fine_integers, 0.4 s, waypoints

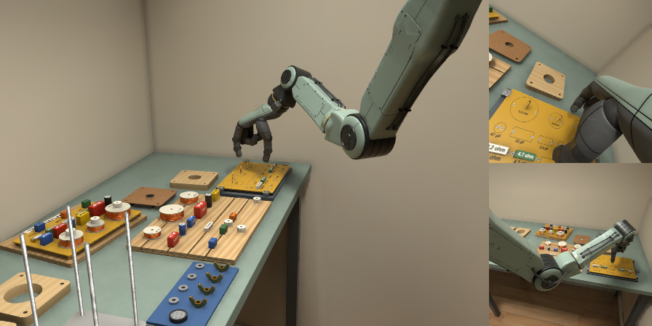R 609 -370 89, 3 0 -100, 99 -11 3, 48, tips 19 10 149, 19 103 150, 8 53 90, -13 49 80. Camera 57 906 503, 39 -87 -30, -91 -41 -1
60857,-36979,8873,23211,20824,360,4843,1917,1006,14897,1927,10262,15016,811,5258,8968,-1333,4867,7964

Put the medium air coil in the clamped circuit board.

63839,-27981,8903,24714,19131,318,3304,1928,1463,14795,1932,9593,15022,711,5258,8968,-1333,4767,7964
